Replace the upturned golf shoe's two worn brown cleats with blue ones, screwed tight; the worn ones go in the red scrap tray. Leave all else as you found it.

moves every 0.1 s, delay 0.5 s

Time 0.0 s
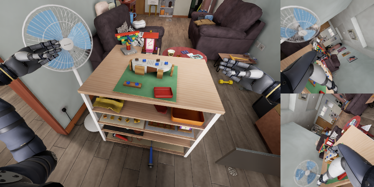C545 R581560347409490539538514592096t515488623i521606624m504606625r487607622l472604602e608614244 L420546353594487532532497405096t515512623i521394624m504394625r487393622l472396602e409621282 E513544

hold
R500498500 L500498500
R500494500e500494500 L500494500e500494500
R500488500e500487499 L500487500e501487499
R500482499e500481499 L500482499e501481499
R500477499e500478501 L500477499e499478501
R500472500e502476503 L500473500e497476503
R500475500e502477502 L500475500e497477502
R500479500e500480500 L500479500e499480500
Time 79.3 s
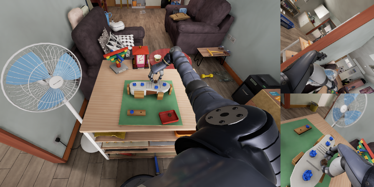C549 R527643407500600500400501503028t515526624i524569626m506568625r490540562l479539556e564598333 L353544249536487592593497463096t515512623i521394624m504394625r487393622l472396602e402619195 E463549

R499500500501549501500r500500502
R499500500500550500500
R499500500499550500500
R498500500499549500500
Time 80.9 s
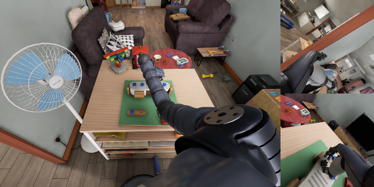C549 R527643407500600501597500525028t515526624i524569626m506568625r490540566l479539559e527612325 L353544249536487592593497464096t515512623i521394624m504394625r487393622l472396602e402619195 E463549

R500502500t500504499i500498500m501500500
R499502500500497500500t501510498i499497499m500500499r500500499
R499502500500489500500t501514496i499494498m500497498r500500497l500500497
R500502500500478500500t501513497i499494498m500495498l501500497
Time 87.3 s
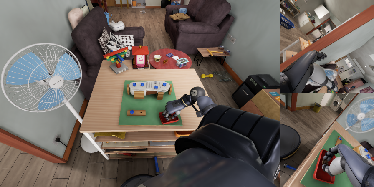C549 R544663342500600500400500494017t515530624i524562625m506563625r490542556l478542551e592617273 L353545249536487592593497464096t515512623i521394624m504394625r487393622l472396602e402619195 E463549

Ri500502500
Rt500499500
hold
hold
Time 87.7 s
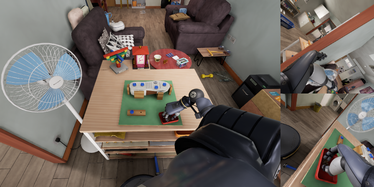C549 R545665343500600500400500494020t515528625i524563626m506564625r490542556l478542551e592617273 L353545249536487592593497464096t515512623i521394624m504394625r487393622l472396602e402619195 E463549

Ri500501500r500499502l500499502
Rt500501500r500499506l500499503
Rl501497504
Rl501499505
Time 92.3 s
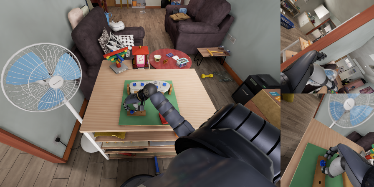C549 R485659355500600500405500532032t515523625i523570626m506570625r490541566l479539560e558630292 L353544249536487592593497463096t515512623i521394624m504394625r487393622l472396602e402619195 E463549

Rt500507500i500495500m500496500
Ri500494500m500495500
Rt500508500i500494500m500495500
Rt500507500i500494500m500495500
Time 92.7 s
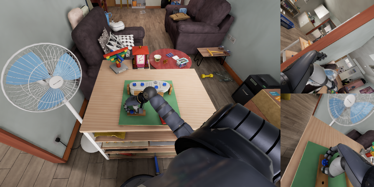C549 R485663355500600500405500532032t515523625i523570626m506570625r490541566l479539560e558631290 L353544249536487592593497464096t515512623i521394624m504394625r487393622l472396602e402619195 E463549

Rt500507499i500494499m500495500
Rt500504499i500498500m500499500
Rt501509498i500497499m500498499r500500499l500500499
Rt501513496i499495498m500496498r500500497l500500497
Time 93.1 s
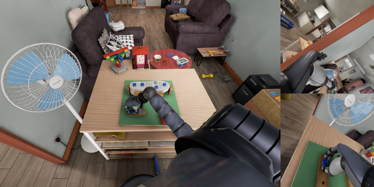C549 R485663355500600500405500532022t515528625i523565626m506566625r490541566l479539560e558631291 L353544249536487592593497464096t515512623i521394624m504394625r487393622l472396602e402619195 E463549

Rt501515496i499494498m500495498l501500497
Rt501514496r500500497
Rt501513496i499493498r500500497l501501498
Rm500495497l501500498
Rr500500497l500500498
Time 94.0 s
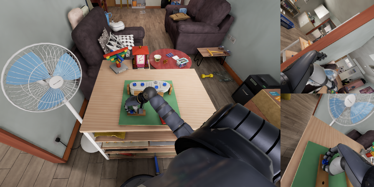C549 R485663355500600500405500532018t515530625i524563626m507564625r490540561l479540555e558631291 L353544249536487592593497463096t515512623i521394624m504394625r487393622l472396602e402619195 E463549

R500480501
R503471504
R507463509499498500500r499501499l500501499
R514464518499492500500
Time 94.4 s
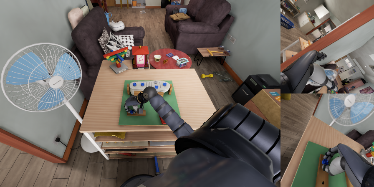C549 R485662355500600500405500532018t515531625i524563626m507564625r491541558l479540553e558630291 L353544249536487592593497463096t515512623i521394624m504394625r487393622l472396602e402619195 E463549

R520469526500486500500e506483534
R525473532500484500500e506480536
R528476535500484500500e507477536
R529482537500485500500e506476535
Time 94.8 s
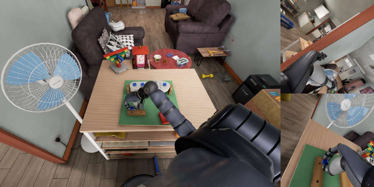C549 R487650357500600500405500531018t515531625i524563626m507564625r490542557l479541552e559628297 L353544249536487592593497463096t515512623i521394624m504394625r487393622l472396602e402619195 E463549

R530488539500487500500e504475532
R531494540500488500500e502475529
R532498541500489500500
R532501541500490500500
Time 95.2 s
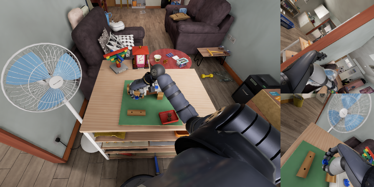C549 R497638370500600500400500509018t515531625i524563626m507564625r490542556l478542551e562620312 L353544249536487592593497464096t515512623i521394624m504394625r487393622l472396602e402619195 E463549

R531502540500490499500
R528502536500491499500t502512497m499495499r500501499
R525501532501492500500
R519501523501494500500
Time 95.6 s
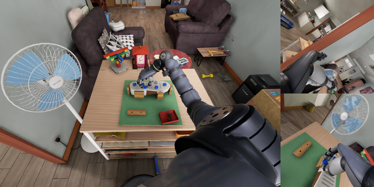C549 R510634388500600500400499490018t515531625i524563626m507564625r490542556l478542551e563609325 L353544249536487592593497464096t515512623i521394624m504394625r487393622l472396602e402619195 E463549

R512501514501496499500
R506501506
R502500502500500500500
hold
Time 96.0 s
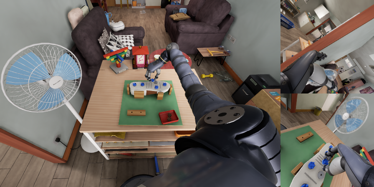C549 R523635404499600499403499477018t515531625i524563626m506564625r490543556l478542551e559595337 L353544249536487592593497464096t515512623i521394624m504394625r487393622l472396602e402619195 E463549

hold
hold
hold
R499500500
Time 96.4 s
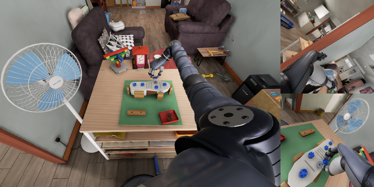C549 R526635408500600500404500473018t515531625i524563626m506564625r490543556l478542551e557590341 L353544249536487592593497464096t515512623i521394624m504394625r487393622l472396602e402619195 E463549

hold
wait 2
R500500500
hold
hold
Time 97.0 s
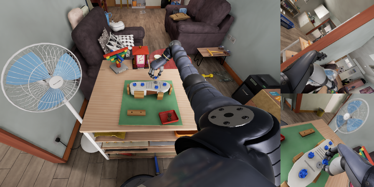C549 R526635408500600500404500473018t515531625i524563626m506564625r490543556l478542551e557590341 L353544249536487592593497463096t515512623i521394624m504394625r487393622l472396602e402619195 E463549

R501506499
R503512499
R504515499
R503514499
R501511499
R500507499
R500505499
R500504500
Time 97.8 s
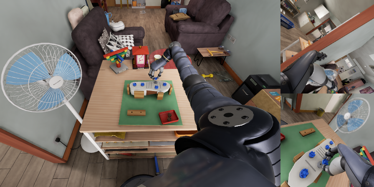C549 R527638407500600500404500474018t515531625i524563626m506564625r490543556l478542551e556590341 L353544249536487592593497463096t515512623i521394624m504394625r487393622l472396602e402619195 E463549

Rt501513496i499494498
R500502500
hold
hold
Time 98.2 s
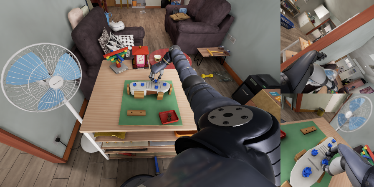C549 R527643407500600500404500473018t515530625i524562626m506564625r490543556l478542551e556591340 L353544249536487592593497464096t515512623i521394624m504394625r487393622l472396602e402619195 E463549

R500501500500508499500
R500501500500519499500
R500502500500533500500
R500502500500546500500
R501502500500553500500
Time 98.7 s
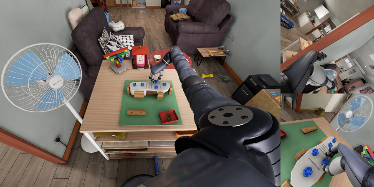C549 R527643407500600500404500473017t515531624i524562625m506564625r490543556l478542551e556591340 L353544249536487592593497464096t515512623i521394624m504394625r487393622l472396602e402619196 E463549

R501502500500554500500e514533463
R500502500500554500500
R500502500501554500500e491526473
R500502500501553500500
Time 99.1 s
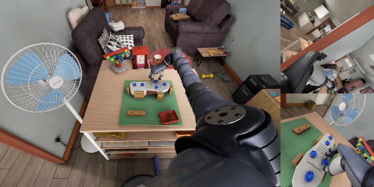C549 R527644407501600500400501509017t515531624i524562625m506564625r490543556l478542551e565603330 L353544249536487592593497463096t515512623i521394624m504394625r487393622l472396602e402619195 E463549

R501502500500553500500
R501502500500554500500
R501502501500554499500
R501502501500554499500
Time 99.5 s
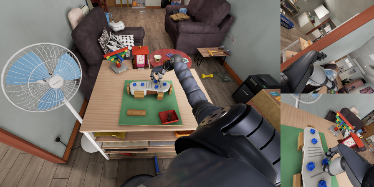C549 R527643407500600499437501578017t515531624i524563625m506564625r490543556l478542551e567615316 L353544249536487592593497463096t515512623i521394624m504394625r487393622l472396602e402619196 E463549

R501502501500554499500
R501502500499554499500
R501502500499554499500
R501502500500554499500
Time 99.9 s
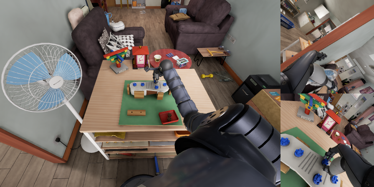C549 R527644407499600500511500599017t515531624i524563625m506564625r490543556l478542551e552622313 L353545249536487592593497464096t515512623i521394624m504394625r487393622l472396602e402619196 E463549

R501501500500551499500
R501501499499532499500
R501501499499512500500
R501501499500502500500
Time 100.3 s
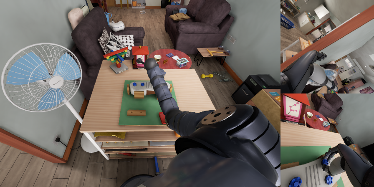C549 R527644407499600500579501561017t515531624i524562625m506564625r490543556l478542551e531617320 L353545249536487592593497464096t515512623i521394624m504394625r487393622l472396602e402619196 E463549

hold
hold
R501501500t501508498i499496499m500497499
R501500500t500502500i500499500m500499500
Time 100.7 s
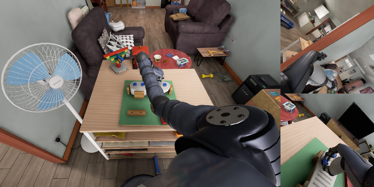C549 R527644407500600500600500508017t515531624i524562625m506564625r490543556l478542551e522608327 L353545249536487592593497464096t515512623i521394624m504394625r487393622l472396602e402619195 E463549

Rt500499500i500501500m500501500
R501499500t500498500i500503500m500503500
Rt500497500i500504500m500504500
R500498500500499500500t500497500i500504500m500504500
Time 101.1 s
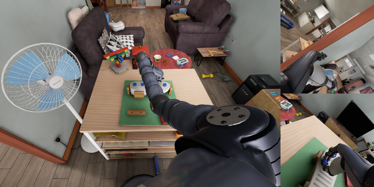C549 R527644407500600500600500507018t515530625i524563626m506564625r490543556l478542551e521608328 L353545249536487592593497463096t515512623i521394624m504394625r487393622l472396602e402619195 E463549

R500497500500492500500m500501500
R500496500500482500500r500499502l500499501
R501497500500468500500r500498506l501498505e523523483
R501499500500456501500m501500500r500499505l500499504
R500500499500451501500r500499503l500499503
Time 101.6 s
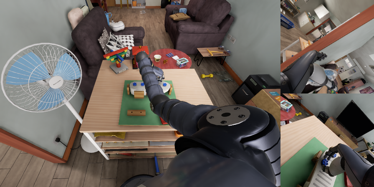C549 R527643407500600500600500508026t515527625i524567626m506568625r490543556l478542551e522608327 L353544249536487592593497463096t515512623i521394624m504394625r487393622l472396602e402619195 E463549

R500500500500450500500i499500500m500501500r500498504l501498503
R500500500500449500500e545511484
R500500500500449501500l501499502
R501500500500449501500r500500502l500500501
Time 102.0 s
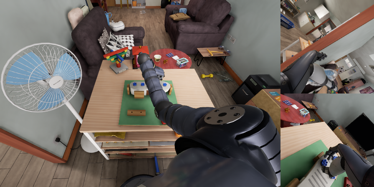C549 R527642407500600500586500551027t515526625i524568626m506568625r490541560l478540555e531616321 L353544249536487592593497463096t515512623i521394624m504394625r487393622l472396602e402619195 E463549

R501500500500450501500
R500499501500450501500r500501501l500501501
R500500501500449501500r500501501
R501500501500449501500l500501501
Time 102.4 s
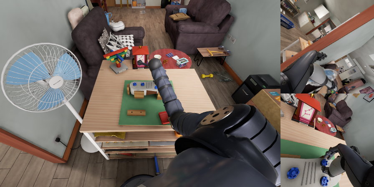C549 R527642407501600499527500596028t515526625i523568625m506568625r490539564l479538558e549622313 L353544249536487592593497463096t515512623i521394624m504394625r487393622l472396602e402619195 E463549

R501500501500450501500
R501499501499450501500e501474528
R501499501499450501500
R500499501499449501500
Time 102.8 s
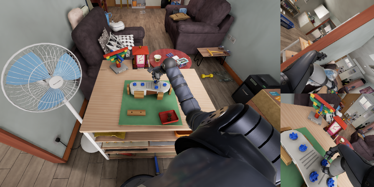C549 R527642407501600500453501588028t515525625i523568625m506569625r490540566l479539559e565616315 L353544249536487592593497463096t515512623i521394624m504394625r487393622l472396602e402619195 E463549

R500499501500451501500
R500500500500463501500
R500502499500476501500t500505500i500495500m500496500
R501503499500488500500t500506500
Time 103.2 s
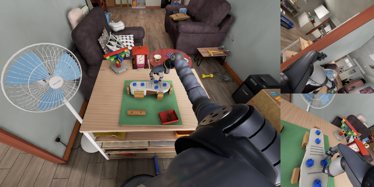C549 R527642407501600500405501531028t515525625i523568625m506569625r490540566l478539559e567605327 L353544249536487592593497464096t515512623i521394624m504394625r487393622l472396602e402619195 E463549

R500502500t500506500i500494500m500495500
R500502500t500500499i500494500m500495500
R500502500500500500500i500499499m500495500
R500503500t500506499i500497499m500499500
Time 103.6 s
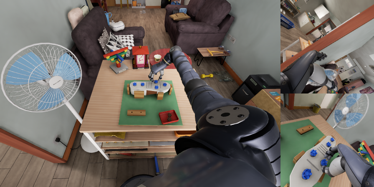C549 R527643407500600500403500476026t515526625i523567626m506568625r490540566l478539559e557592339 L353544249536487592593497464096t515512623i521394624m504394625r487393622l472396602e402619195 E463549

R501503500500501500500t501513497i499495498m500498498r500500498l501500499
R501502500500508500500t501519495i499493498m500496497r500500497l501500497
R500503500500518499500t501519494i499492497m500494497
R500503500500533499500t502518495r500500497l501500497
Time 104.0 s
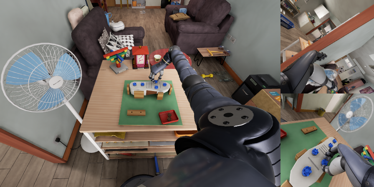C549 R527643407500600500404500472020t515527625i524562626m506562626r490540566l478539559e556590341 L353544249536487592593497464096t515512623i521394624m504394625r487393622l472396602e402619196 E463549

R500502500500546500500i498492498r500500497
R500502500500553501500i498492498l500500498e524537460
R500502500500554501500r500500497l500500498
R500503500501554500500
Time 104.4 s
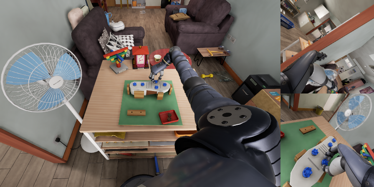C549 R527644407501600500401500485017t514530624i524562625m506563624r490540563l479539557e559595338 L353544249536487592593497463096t515512623i521394624m504394625r487393622l472396602e402619195 E463549

R499503500501554500500t504517495r500501497l500501498e493526473
R499502500500554500500
R500503501500554500500
R500503501500554500500r499501498l500501499
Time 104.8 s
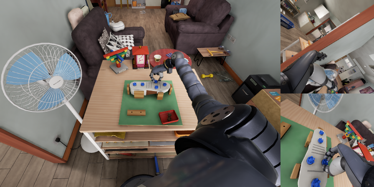C549 R527644407500600499416501555017t514530624i524562625m506563624r490540560l479539554e569609322 L353544249536487592593497463096t515512623i521394624m504394625r487393622l472396602e401619196 E463549

R500502500500554500500
R500503500500555499500
R500503500500555499500t504517495r500502499l500501499
R500502500500554499500
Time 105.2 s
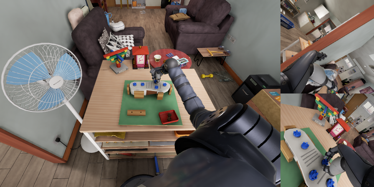C549 R527644407500600499481500598017t514530624i524562625m506563624r490541558l479540553e562619314 L353544249536487592593497464096t515512623i521394624m504394625r487393622l472396602e402619196 E463549

R500502500500554499500
R500503501500554499500
R500502500500550499500t503513497i499493498m500495499
R500501500499532500500t501504499i500498499m500498499
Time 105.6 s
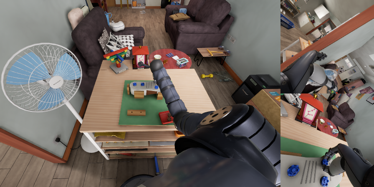C549 R527644407499600500558500582017t515530624i524562625m506563624r490542556l478541551e543621316 L353544249536487592593497464096t515512623i521394624m504394625r487393622l472396602e402619196 E463549

R500501500499512500500t500499500i500501500m500501500
Rt500498500i500502500m500502500
Rt500497500i500503500m500503500
Rt500497500i500504500m500503500
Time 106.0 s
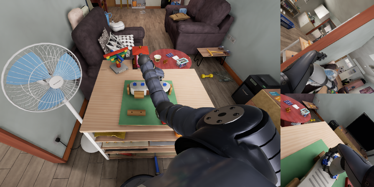C549 R527644407500600500598500518018t515530624i524562625m506563625r490543556l478542551e524610326 L353545249536487592593497464096t515512623i521394624m504394625r487393622l472396602e402619196 E463549

Rm500501500
R501499500501499500500m500501500r500498504l500498503
R501497500501492500500t501499500l500499503
R500495500500482500500m500501500r500498507l501498505
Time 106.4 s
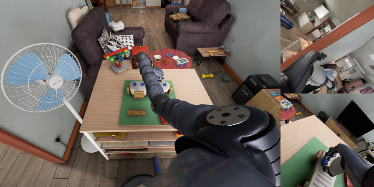C549 R527644407500600500600500507022t514528624i524565625m506565625r490543556l478542551e522608328 L353544249536487592593497464096t515512623i521394624m504394625r487393622l472396602e402619195 E463549

R500496501500468500500l501500503
R500499500500456500500r500500504l500500503e534526478
R501500499500451500500r500500502l500500502
R501500500500450500500m500501501r500500502
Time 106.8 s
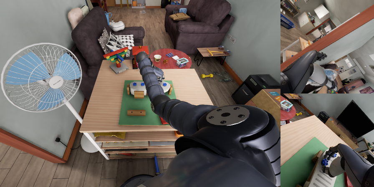C549 R527644407500600500599500512027t515525624i524568625m506567625r490541559l478541553e523609327 L353544249536487592593497463096t515512623i521394624m504394625r487393622l472396602e402619195 E463549

R500500500500449501500l500500501
R500499500500449501500r500500501l500500501
R501499500500450501500
R501500501500450501500
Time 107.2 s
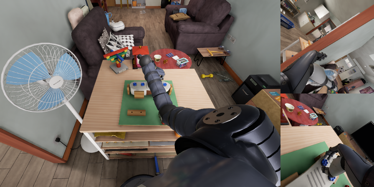C549 R527643407500600500575500566028t515525624i524568625m506568625r490541564l478540557e536619318 L353544249536487592593497463096t515512623i521394624m504394625r487393622l472396602e402619195 E463549

R501500501500449501500r500500501
R501499501500449501500l501499501
R501499501500450501500
R501499501500450501500
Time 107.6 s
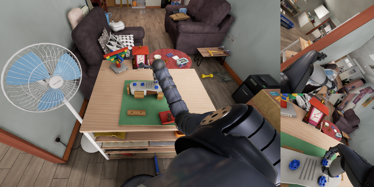C549 R527643407501600499509501600028t515525624i524568625m506569626r490541565l478540558e554621313 L353544249536487592593497463096t515512623i521394624m504394625r487393622l472396602e402619195 E463549

R501499501500450501500
R500499501499450501500
R500499501499449501500
R501499501500451501500
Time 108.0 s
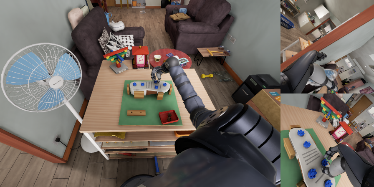C549 R527643407502600500437501578028t515525624i524568625m506569626r490541566l479539559e568613317 L353544249536487592593497463096t515512623i521394624m504394625r487393622l472396602e402619195 E463549

R501501500500463501500
R500502500500476501500t500504500i499495500m500495500
R500502499500487500500t500505500m500494500
R500501500t500505500i500494500m500494500
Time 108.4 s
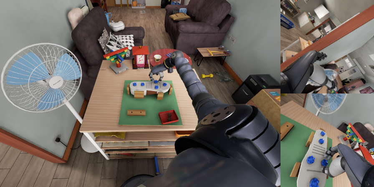C549 R527643407501600500401501513028t515525624i524568625m506569626r490540566l479539559e565601331 L353544249536487592593497464096t515512623i521394624m504394625r487393622l472396602e402619195 E463549

R500502500t499500500i500495500m500494500
R500502500t500502499i500499499m500498499
R500503500t501509498i499496499m500496498r500500498l500500499
R501503500500502500500t502518495i499494497m499494496r500500497l500500497
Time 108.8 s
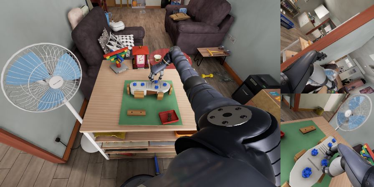C549 R527644407500600500404500472023t515527625i524564626m506565626r490540566l479539559e557590340 L353544249536487592593497464096t515512623i521394624m504394625r487393622l472396602e402619195 E463549

R501502500500508500500t502521494i499491497m499492496l501500497
R500503500500518500500r500500497
R500503500500533500500m500492497r500500497l501501498
R500502500500546500500l500500498e529537464
